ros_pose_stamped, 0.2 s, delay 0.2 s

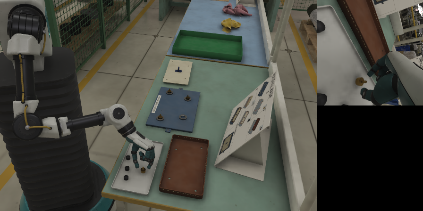R 351 -482 839, -15 -43 -89, 94 -33 0, 17, tips 15 25 125, 15 69 126, 6 43 74, -10 40 66, -21 39 59. Base. Camera 170 -1245 1687, 24 78 -58, 96 -28 3
pose: {position: {x: 0.3514, y: -0.4818, z: 0.8394}, orientation: {x: 0.794, y: 0.561, z: -0.189, w: 0.135}}
gripper: {position: 0.0166}
thumb: {thumb_x: 0.0154, thumb_y: 0.0248, thumb_z: 0.1247}
index: {index_x: 0.0155, index_y: 0.0694, index_z: 0.1258}
middle: {middle_x: 0.0058, middle_y: 0.0435, middle_z: 0.0743}
ring: {ring_x: -0.0096, ring_y: 0.0400, ring_z: 0.0661}
little: {little_x: -0.0213, little_y: 0.0392, little_z: 0.0593}
base: {forward: 0.0000, left: 0.0000, turn_left: 0.000}

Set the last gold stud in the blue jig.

pose: {position: {x: 0.3515, y: -0.4816, z: 0.8203}, orientation: {x: 0.794, y: 0.561, z: -0.189, w: 0.134}}
gripper: {position: 0.0163}
thumb: {thumb_x: 0.0155, thumb_y: 0.0246, thumb_z: 0.1247}
index: {index_x: 0.0153, index_y: 0.0691, index_z: 0.1258}
middle: {middle_x: 0.0057, middle_y: 0.0437, middle_z: 0.0744}
little: {little_x: -0.0211, little_y: 0.0391, little_z: 0.0594}
base: {forward: 0.0000, left: 0.0000, turn_left: 0.001}
